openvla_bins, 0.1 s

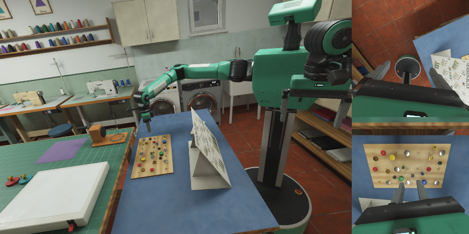R -169 74 1056, 13 89 43, -25 -39 89, 34. L 370 8 469, 13 89 44, -86 -12 50, 110. Base. Camera 1511, -12 -89 -44

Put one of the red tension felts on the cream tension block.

128 135 143 128 128 128 78 128 128 128 128 128 128 255 128 128 128
